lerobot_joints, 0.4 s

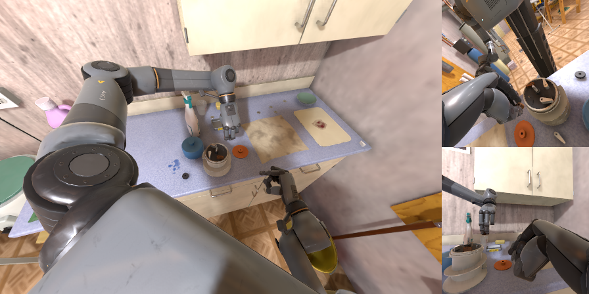R joints -18 33 -44 123 -13 -3 62, 404 19 139, 26 79 -55, 82 12 56, 0, tips 24 44 80, 23 47 124, 6 44 75, -13 40 67. L joints 65 70 -79 82 -53 85 65, 480 219 171, -1 0 -100, 68 73 0, 4, tips 17 -37 123, 25 -59 125, 6 -56 124, -13 -41 58. Torso joints 780. Base. Head 30 54. Camera 114 37 646, 51 29 -81, 50 -87 0
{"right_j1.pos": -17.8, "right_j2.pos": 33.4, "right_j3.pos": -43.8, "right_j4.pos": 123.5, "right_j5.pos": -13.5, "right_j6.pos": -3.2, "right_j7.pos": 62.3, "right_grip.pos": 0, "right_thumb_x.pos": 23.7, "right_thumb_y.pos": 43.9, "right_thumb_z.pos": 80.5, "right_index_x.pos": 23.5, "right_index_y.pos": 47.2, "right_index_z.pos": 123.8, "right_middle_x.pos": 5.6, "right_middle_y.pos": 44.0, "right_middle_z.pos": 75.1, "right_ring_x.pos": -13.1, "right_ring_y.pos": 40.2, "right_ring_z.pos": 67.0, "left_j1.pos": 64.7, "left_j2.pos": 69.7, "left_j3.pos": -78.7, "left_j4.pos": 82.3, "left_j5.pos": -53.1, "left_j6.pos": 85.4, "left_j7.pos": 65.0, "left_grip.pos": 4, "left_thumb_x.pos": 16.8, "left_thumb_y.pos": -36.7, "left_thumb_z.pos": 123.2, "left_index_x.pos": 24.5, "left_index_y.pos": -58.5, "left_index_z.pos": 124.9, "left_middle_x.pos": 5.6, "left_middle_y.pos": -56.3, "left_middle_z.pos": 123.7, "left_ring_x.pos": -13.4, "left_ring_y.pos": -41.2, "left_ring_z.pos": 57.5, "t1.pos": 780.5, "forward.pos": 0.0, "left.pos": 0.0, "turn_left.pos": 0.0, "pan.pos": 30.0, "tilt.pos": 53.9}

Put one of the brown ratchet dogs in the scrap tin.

{"right_j1.pos": -17.8, "right_j2.pos": 33.5, "right_j3.pos": -43.8, "right_j4.pos": 123.5, "right_j5.pos": -13.4, "right_j6.pos": -3.2, "right_j7.pos": 62.4, "right_grip.pos": 0, "right_thumb_x.pos": 23.7, "right_thumb_y.pos": 44.1, "right_thumb_z.pos": 80.1, "right_index_x.pos": 23.6, "right_index_y.pos": 47.6, "right_index_z.pos": 124.2, "right_middle_x.pos": 5.6, "right_middle_y.pos": 43.3, "right_middle_z.pos": 75.0, "right_ring_x.pos": -12.6, "right_ring_y.pos": 39.7, "right_ring_z.pos": 67.2, "left_j1.pos": 73.7, "left_j2.pos": 55.3, "left_j3.pos": -83.2, "left_j4.pos": 68.4, "left_j5.pos": -68.3, "left_j6.pos": 106.7, "left_j7.pos": 28.7, "left_grip.pos": 0, "left_thumb_x.pos": 19.4, "left_thumb_y.pos": -52.9, "left_thumb_z.pos": 117.3, "left_index_x.pos": 23.5, "left_index_y.pos": -48.3, "left_index_z.pos": 121.5, "left_middle_x.pos": 5.6, "left_middle_y.pos": -50.2, "left_middle_z.pos": 120.8, "left_ring_x.pos": -13.3, "left_ring_y.pos": -41.7, "left_ring_z.pos": 57.0, "t1.pos": 780.5, "forward.pos": -0.1, "left.pos": 0.0, "turn_left.pos": 0.0, "pan.pos": 29.9, "tilt.pos": 53.9}
